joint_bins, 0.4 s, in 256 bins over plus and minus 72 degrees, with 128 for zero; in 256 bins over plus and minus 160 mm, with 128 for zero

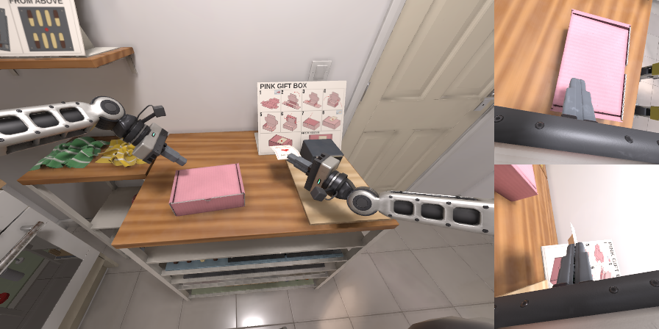R joints 42 75 -79 117 96 29 -120, 481 -217 142, 85 52 0, 1 -1 100, 0. L joints 94 38 -105 74 132 -61 -69, 537 118 134, -1 -62 -79, -100 1 0, 0. Torso joints 447. Base. Head -10 42. Camera 122 -14 467, 73 -13 -67, -17 -98 0

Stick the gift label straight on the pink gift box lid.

130 100 122 137 175 141 65 0 128 128 128 128 128 128 128 0 128 128 128 128 128 128
